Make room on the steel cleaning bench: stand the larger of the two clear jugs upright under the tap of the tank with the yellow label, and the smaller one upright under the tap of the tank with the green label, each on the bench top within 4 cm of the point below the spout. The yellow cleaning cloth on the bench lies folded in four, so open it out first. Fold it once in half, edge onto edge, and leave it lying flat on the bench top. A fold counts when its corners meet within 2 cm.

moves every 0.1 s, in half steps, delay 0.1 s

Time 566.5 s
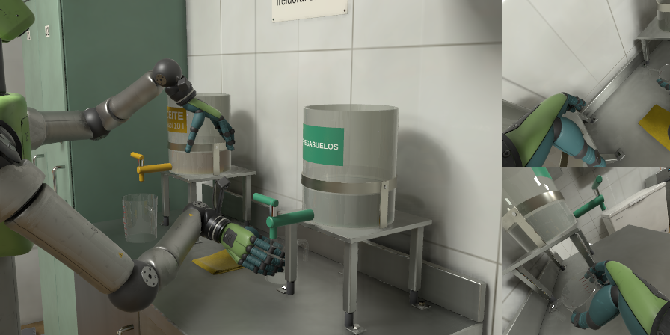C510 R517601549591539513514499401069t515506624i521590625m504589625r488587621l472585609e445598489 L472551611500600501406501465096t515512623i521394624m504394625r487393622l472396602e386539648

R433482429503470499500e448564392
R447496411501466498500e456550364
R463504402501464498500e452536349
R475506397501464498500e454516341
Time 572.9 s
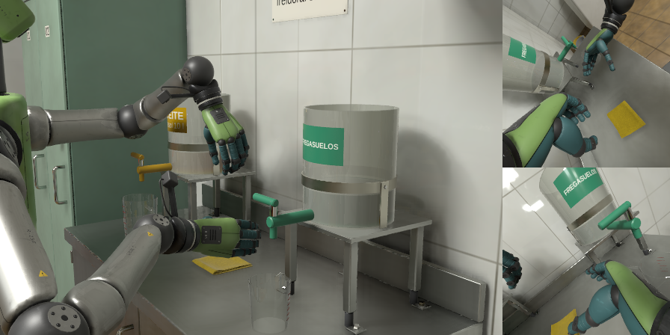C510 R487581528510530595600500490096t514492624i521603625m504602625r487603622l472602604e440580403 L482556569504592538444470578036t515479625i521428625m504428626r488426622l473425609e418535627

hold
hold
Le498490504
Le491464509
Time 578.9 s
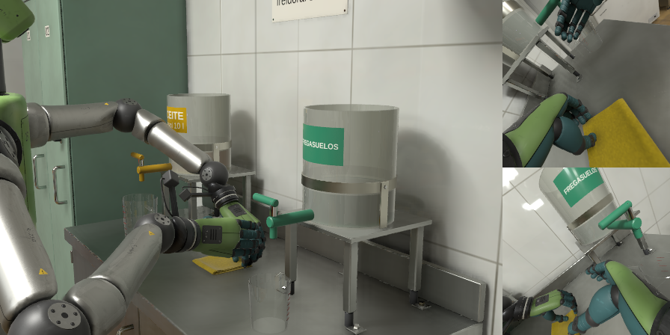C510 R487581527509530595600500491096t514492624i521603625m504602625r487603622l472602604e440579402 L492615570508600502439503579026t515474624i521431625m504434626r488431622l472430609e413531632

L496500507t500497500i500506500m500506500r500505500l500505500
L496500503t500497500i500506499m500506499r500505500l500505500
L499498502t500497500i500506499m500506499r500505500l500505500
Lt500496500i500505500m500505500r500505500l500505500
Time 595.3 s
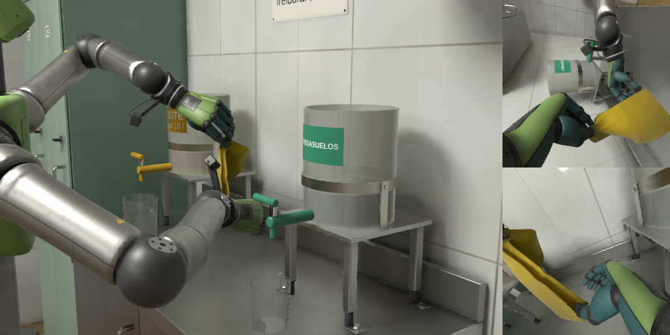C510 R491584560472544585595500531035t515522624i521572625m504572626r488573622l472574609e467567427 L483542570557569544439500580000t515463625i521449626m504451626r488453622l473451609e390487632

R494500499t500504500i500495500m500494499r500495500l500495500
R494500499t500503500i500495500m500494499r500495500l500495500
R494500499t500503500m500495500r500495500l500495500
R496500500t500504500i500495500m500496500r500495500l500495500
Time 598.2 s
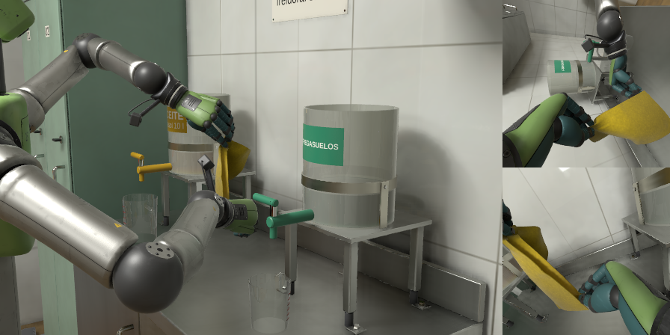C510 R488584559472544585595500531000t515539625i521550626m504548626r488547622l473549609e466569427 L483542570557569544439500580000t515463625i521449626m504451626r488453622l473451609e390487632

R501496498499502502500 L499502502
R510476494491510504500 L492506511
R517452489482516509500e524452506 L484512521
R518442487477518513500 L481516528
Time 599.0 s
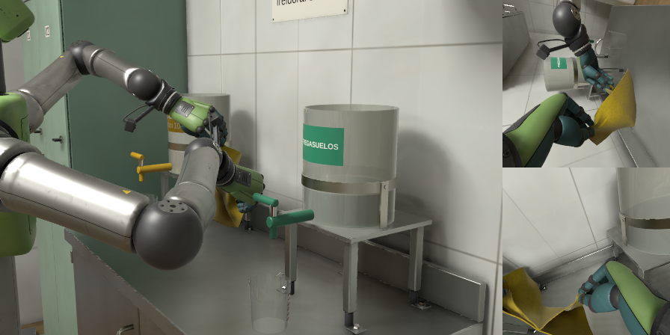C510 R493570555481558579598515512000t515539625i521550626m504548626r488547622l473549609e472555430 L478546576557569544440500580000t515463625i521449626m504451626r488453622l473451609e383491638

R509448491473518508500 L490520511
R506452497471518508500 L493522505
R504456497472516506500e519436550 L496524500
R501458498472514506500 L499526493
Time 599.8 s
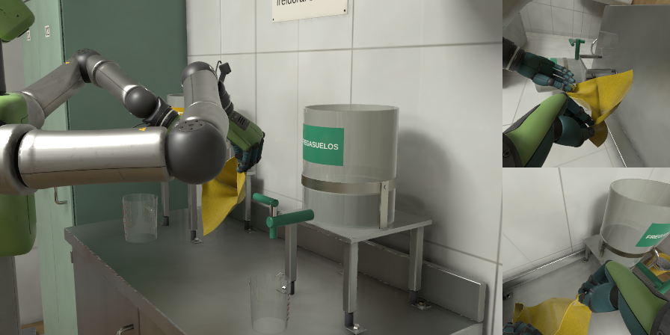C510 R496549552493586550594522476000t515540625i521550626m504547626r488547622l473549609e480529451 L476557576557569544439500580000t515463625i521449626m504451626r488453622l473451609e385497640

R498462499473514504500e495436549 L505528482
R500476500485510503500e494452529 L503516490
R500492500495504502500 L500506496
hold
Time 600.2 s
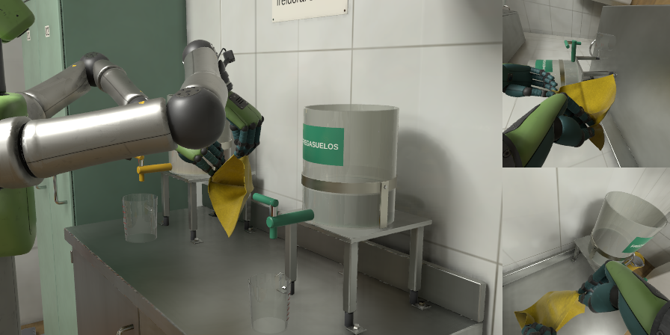C510 R496543551494593537591520464000t515540625i521550626m504547626r488547622l473549609e479518460 L477562573557570543440500580000t515463625i521449626m504451626r488453622l473451609e391500639

L500500500
hold
hold
hold
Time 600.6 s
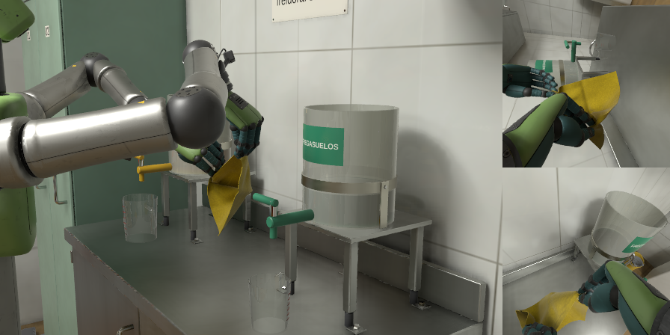C510 R496543551494593536591520464000t515540625i521550626m504547626r488547622l473549609e479517461 L477562573557570543440500580000t515463625i521449626m504451626r488453622l473451609e391500639

hold
hold
hold
hold
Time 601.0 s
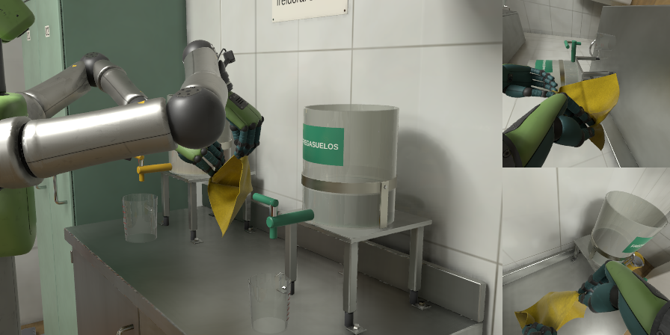C510 R496543551494593536591520464000t515540625i521550626m504547626r488547622l473549609e479518461 L477562573557570543440500580000t515463625i521449626m504451626r488453622l473451609e391500639

hold
hold
hold
hold
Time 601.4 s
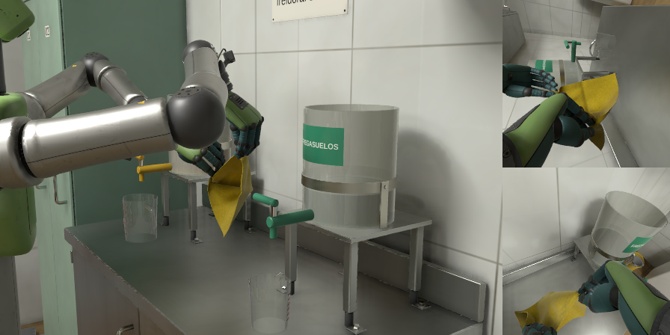C510 R496543551494593536591520464000t515540625i521550626m504547626r488547622l473549609e479518461 L477562573557570543440500580000t515463625i521449626m504451626r488453622l473451609e391500639

hold
hold
hold
hold
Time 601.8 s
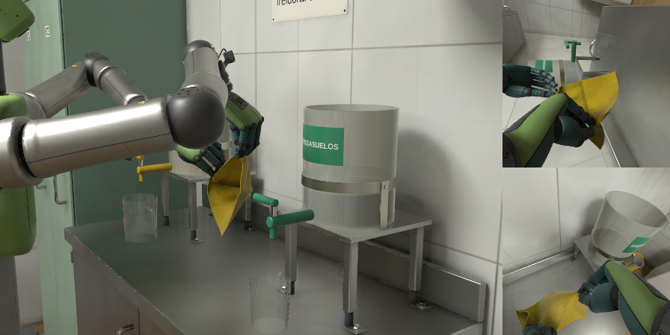C510 R496543551494593536591520464000t515540625i521550626m504547626r488547622l473549609e479518461 L477562573557570543440500580000t515463625i521449626m504451626r488453622l473451609e391500639

hold
hold
hold
hold
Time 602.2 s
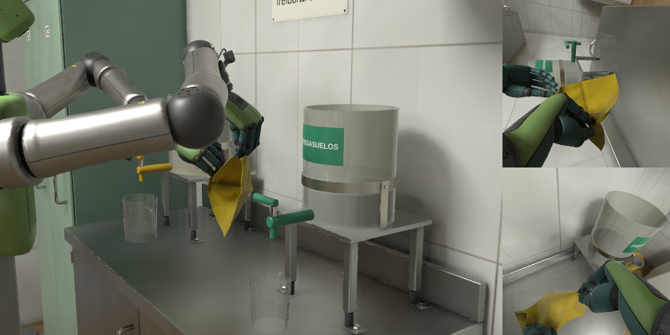C510 R496543551494593536591520464000t515540625i521550626m504547626r488547622l473549609e479518461 L477562573557570543440500580000t515463625i521449626m504451626r488453622l473451609e391500639

Ll499499500
Lt501487495i499503498m500499498r499494501l498494501
Lt500503498i500489500m500491498r499483502l498484501
Lt500515499i500482500m500481500r500481500l499478500
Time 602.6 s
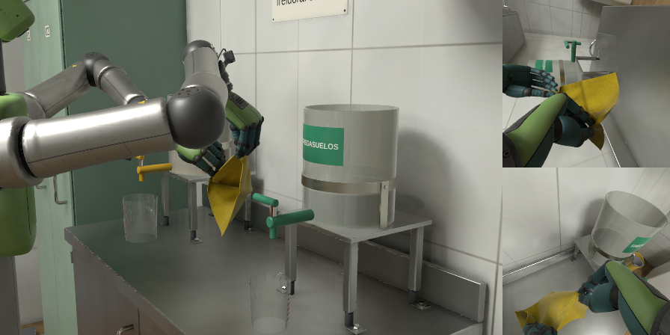C510 R496543551494593536591520464000t515540625i521550626m504547626r488547622l473549609e479518461 L477562573557570543440500580000t515463625i521448626m504451626r487452622l472450609e391500639

Lt500518500i500481499m501479500r500482499l501483500
Lr501489499
Lt500505500m500493500r501493499l501494499
Li500499500
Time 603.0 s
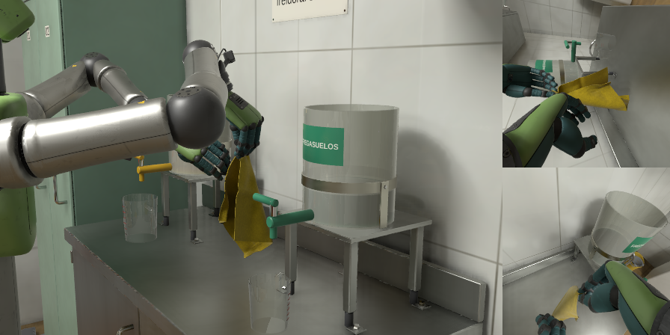C510 R496543551494593536591520464000t515540625i521550626m504547626r488547622l473549609e479518461 L477562573557570543440500580036t515479624i521428625m504428625r487429622l472428610e391500639

hold
hold
hold
hold
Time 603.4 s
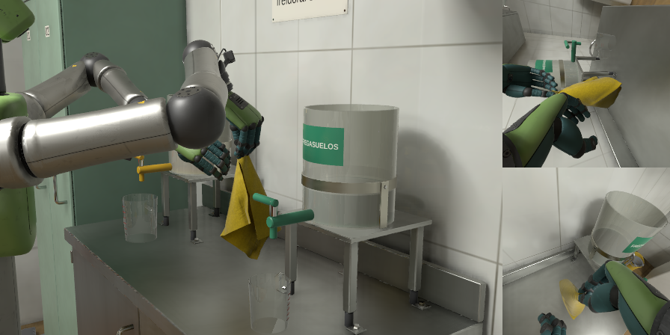C510 R496543551494593536591520464000t515540625i521550626m504547626r488547622l473549609e479518461 L477562573557570543440500580037t515479624i521428625m504427625r488427621l472425609e391500639

hold
hold
hold
hold
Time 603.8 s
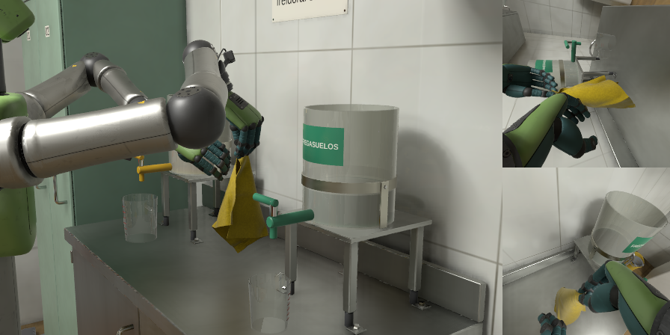C510 R496543551494593536591520464000t515540625i521550626m504547626r488547622l473549609e479518461 L477562573557570543440500580037t515479624i521428625m504427625r488427621l472425609e391500639

hold
hold
hold
hold
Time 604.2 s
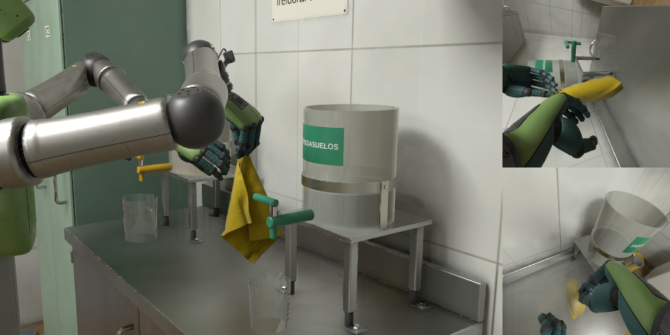C510 R496543551494593536591520464000t515540625i521550626m504547626r488547622l473549609e479518461 L477562573557570543440500580037t515479624i521428625m504427625r488427621l472425609e391500639

hold
hold
hold
hold
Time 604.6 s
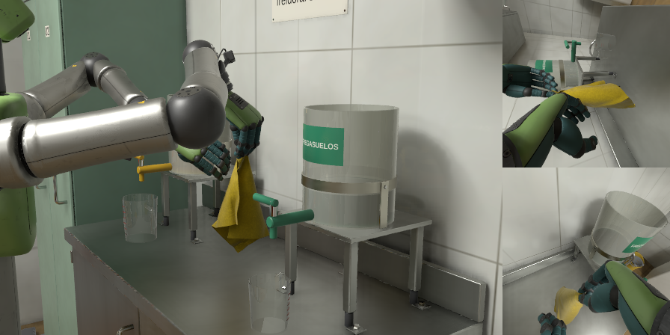C510 R496543551494593536591520464000t515540625i521550626m504547626r488547622l473549609e479518461 L477562573557570543440500580037t515479624i521428625m504427625r488427621l472425609e391500639

hold
hold
hold
hold
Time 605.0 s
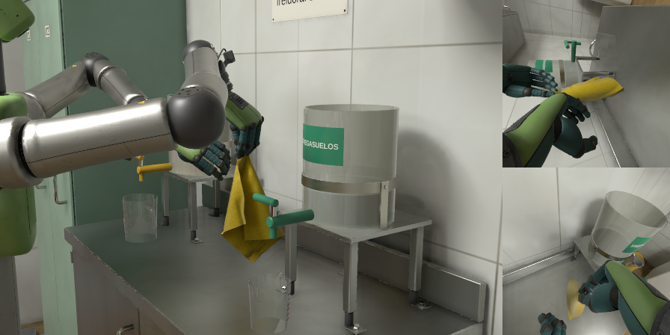C510 R496543551494593536591520464000t515540625i521550626m504547626r488547622l473549609e479518461 L477562573557570543440500580037t515479624i521428625m504427625r488427621l472425609e391500639

hold
hold
hold
hold
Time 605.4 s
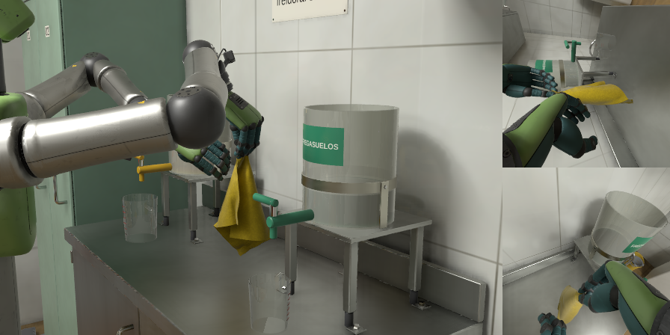C510 R496543551494593536591520464000t515540625i521550626m504547626r488547622l473549609e479518461 L477562573557570543440500580037t515479624i521428625m504427625r488427621l472425609e391500639

hold
hold
hold
hold
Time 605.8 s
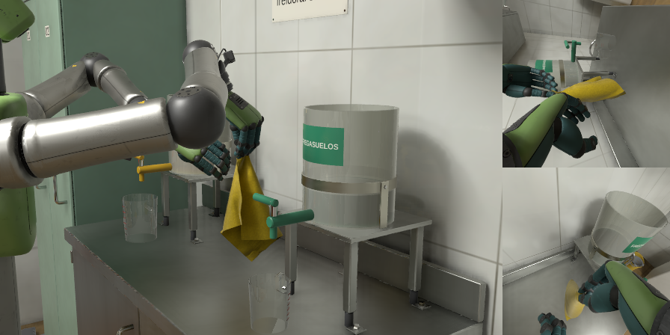C510 R496543551494593536591520464000t515540625i521550626m504547626r488547622l473549609e479518461 L477562573557570543440500580037t515479624i521428625m504427625r488427621l472425609e391500639

hold
hold
hold
hold
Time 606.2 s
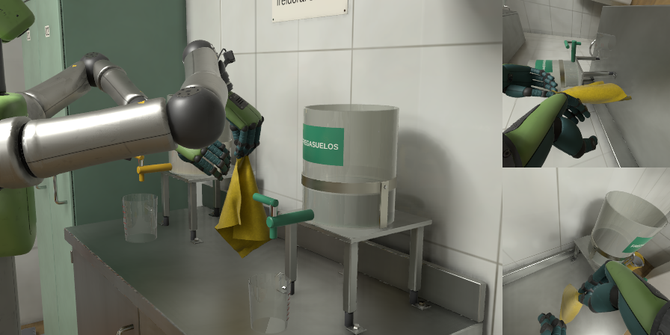C510 R496543551494593536591520464000t515540625i521550626m504547626r488547622l473549609e479518461 L477562573557570543440500580037t515479624i521428625m504427625r488427621l472425609e391500639

hold
hold
hold
hold
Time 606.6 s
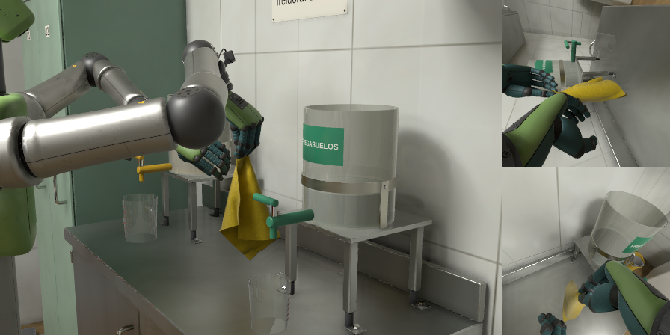C510 R496543551494593536591520464000t515540625i521550626m504547626r488547622l473549609e479518461 L477562573557570543440500580037t515479624i521428625m504427625r488427621l472425609e391500639

hold
hold
hold
hold
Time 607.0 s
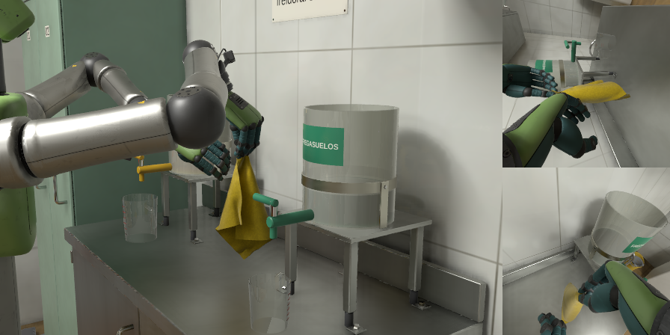C510 R496543551494593536591520464000t515540625i521550626m504547626r488547622l473549609e479518461 L477562573557570543440500580037t515479624i521428625m504427625r488427621l472425609e391500639

hold
hold
hold
hold
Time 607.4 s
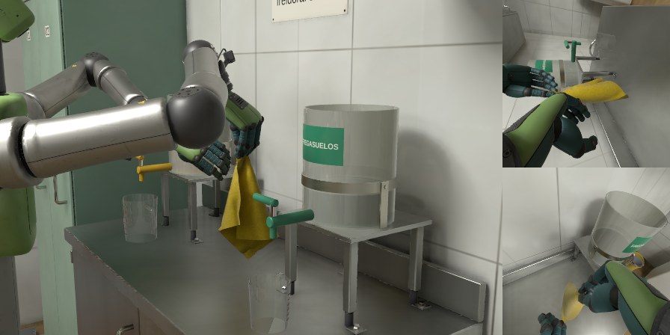C510 R496543551494593536591520464000t515540625i521550626m504547626r488547622l473549609e479518461 L477562573557570543440500580037t515479624i521428625m504427625r488427621l472425609e391500639

hold
hold
hold
hold
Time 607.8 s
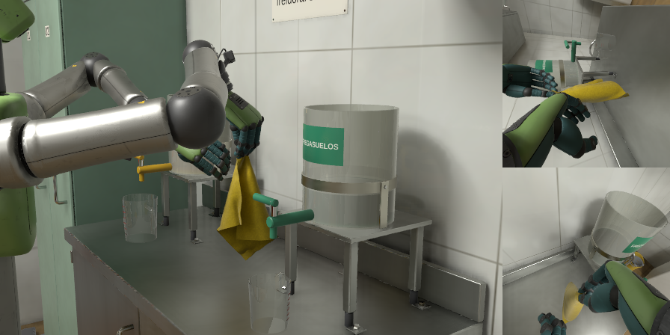C510 R496543551494593536591520464000t515540625i521550626m504547626r488547622l473549609e479518461 L477562573557570543440500580037t515479624i521428625m504427625r488427621l472425609e391500639

hold
hold
hold
hold
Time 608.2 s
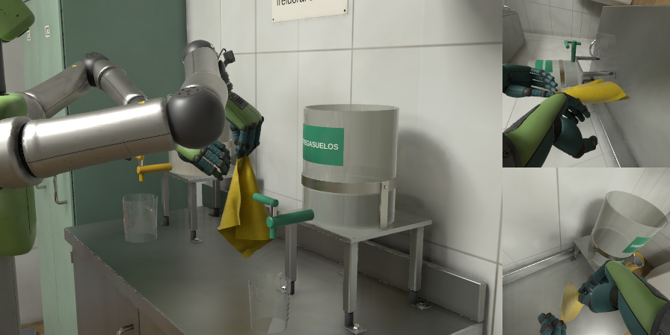C510 R496543551494593536591520464000t515540625i521550626m504547626r488547622l473549609e479518461 L477562573557570543440500580037t515479624i521428625m504427625r488427621l472425609e391500639

hold
hold
hold
hold
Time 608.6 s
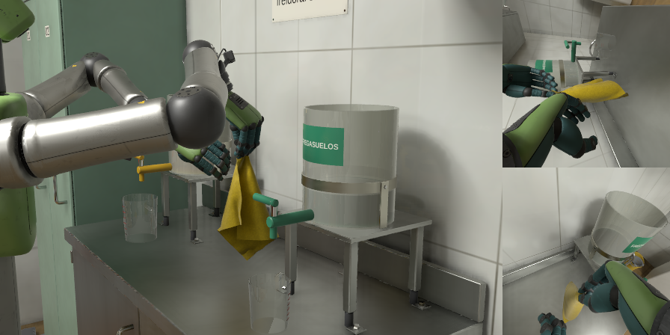C510 R496543551494593536591520464000t515540625i521550626m504547626r488547622l473549609e479518461 L477562573557570543440500580037t515479624i521428625m504427625r488427621l472425609e391500639

hold
hold
hold
hold
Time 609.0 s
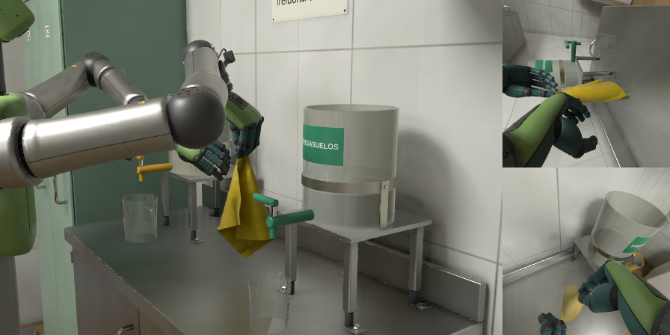C510 R496543551494593536591520464000t515540625i521550626m504547626r488547622l473549609e479518461 L477562573557570543440500580037t515479624i521428625m504427625r488427621l472425609e391500639

hold
hold
hold
hold
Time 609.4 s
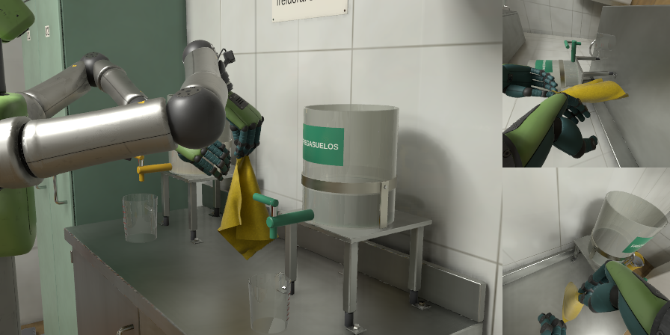C510 R496543551494593536591520464000t515540625i521550626m504547626r488547622l473549609e479518461 L477562573557570543440500580037t515479624i521428625m504427625r488427621l472425609e391500639

hold
hold
hold
hold
